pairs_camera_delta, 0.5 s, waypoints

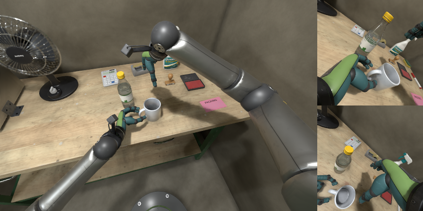R -36 -127 556, 0 63 78, -37 -72 58, 96, tips 15 -12 123, 21 106 124, 4 106 125, -13 107 122, -28 104 102. L -87 39 620, 77 -18 61, 60 53 -60, 45, tips 15 -17 124, 24 -77 126, 7 -77 125, -10 -39 64, -22 -39 59. Camera 566, 0 -63 -78

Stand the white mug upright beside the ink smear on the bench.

R: position x=+0 y=+0 z=+0 | L: position x=-35 y=+4 z=-35 rotation rx=+0.1 ry=+0.3 rz=+0.6 grip=+39 thumb thumb_x=+0 thumb_y=+20 thumb_z=+0 index index_x=+0 index_y=-19 index_z=+0 middle middle_x=+0 middle_y=-19 middle_z=+0 ring ring_x=+0 ring_y=-1 ring_z=+2 little little_x=+0 little_y=+0 little_z=+0
